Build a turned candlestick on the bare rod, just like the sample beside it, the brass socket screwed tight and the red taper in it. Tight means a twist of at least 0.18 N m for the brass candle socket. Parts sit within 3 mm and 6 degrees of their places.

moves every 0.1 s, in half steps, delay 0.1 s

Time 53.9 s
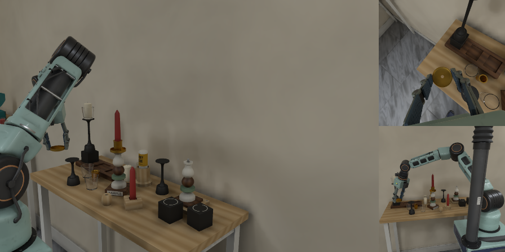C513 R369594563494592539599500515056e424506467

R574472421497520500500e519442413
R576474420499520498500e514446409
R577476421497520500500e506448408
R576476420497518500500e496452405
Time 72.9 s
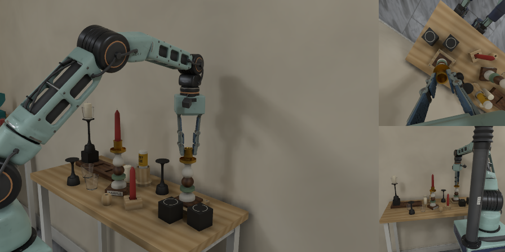C513 R501580512500600500400500493030e451501441

hold
hold
hold
R502500499500492500500
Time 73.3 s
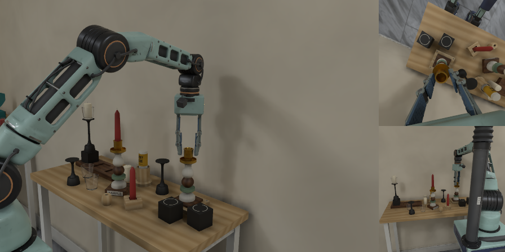C513 R501580512500600500400500503043e450501441

R502500499500456500500
R500500500500416500500
R500502500498396501500
R500502500500394503500e521510488
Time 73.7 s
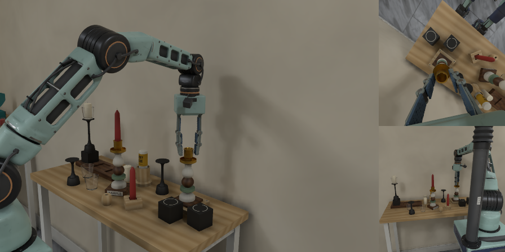C513 R501580512500600500404500472043e451501440

R502500499500394503500
R500498500501392502500
R498500501500394500500e518510487
R500502500500394500500
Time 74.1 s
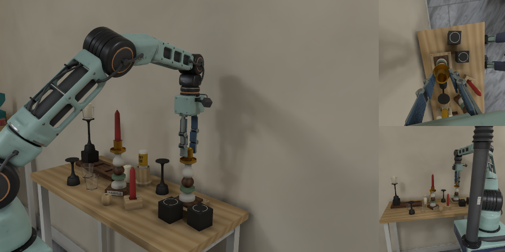C513 R501580512500600500453500412043e455503437

R500502500500392503500
R500498500500394503500
R500500500498394501500e522514489
R500500500500394500500
